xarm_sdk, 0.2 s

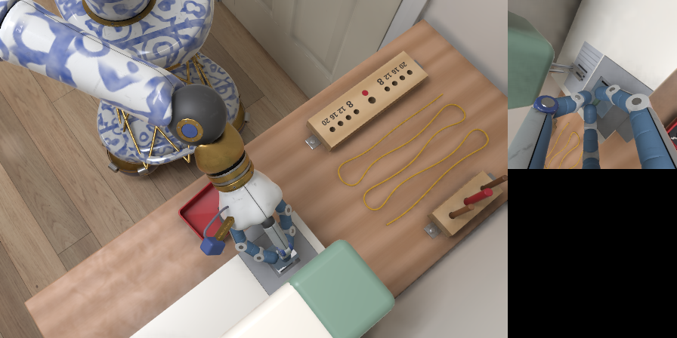R 696 90 109, 68 19 -71, -69 -18 -70, 11, tips 0 -10 145, 14 4 147, -15 5 146. Base. Camera 754 22 747, -29 12 -95, 38 92 0
arm.set_servo_cartesian([696.0, 90.4, 109.1, -135.3, 0.5, -74.7])
arm.set_gripper_position(66)
arm.move_thumb(0.0, -9.9, 144.9)
arm.move_index(14.1, 4.3, 146.6)
arm.move_middle(-14.9, 5.1, 146.5)
base.move(0.0, 0.0, 0.0)

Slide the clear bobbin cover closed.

arm.set_servo_cartesian([696.7, 90.5, 108.5, -135.1, 0.0, -74.7])
arm.set_gripper_position(0)
arm.move_thumb(0.0, -9.7, 144.8)
arm.move_index(7.0, 3.6, 144.0)
arm.move_middle(-8.0, 4.0, 143.8)
base.move(-0.1, 0.0, 0.0)
